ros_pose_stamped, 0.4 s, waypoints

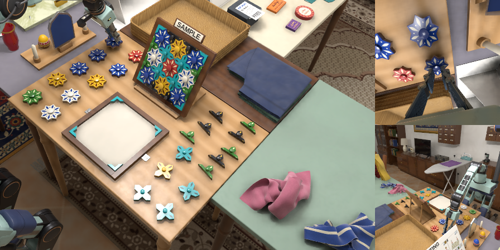R 781 143 55, 38 1 -93, -1 100 0, 21. Base. Camera -37 -828 1142, 50 33 -80, 65 -75 9
pose: {position: {x: 0.7812, y: 0.1430, z: 0.0547}, orientation: {x: -0.005, y: 0.981, z: 0.003, w: 0.192}}
gripper: {position: 0.0208}
base: {forward: 0.0000, left: 0.0000, turn_left: 0.000}

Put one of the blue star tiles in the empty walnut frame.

pose: {position: {x: 0.7230, y: 0.1161, z: 0.0905}, orientation: {x: -0.011, y: 0.981, z: 0.003, w: 0.191}}
gripper: {position: 0.0131}
base: {forward: -0.0003, left: -0.0003, turn_left: 0.000}
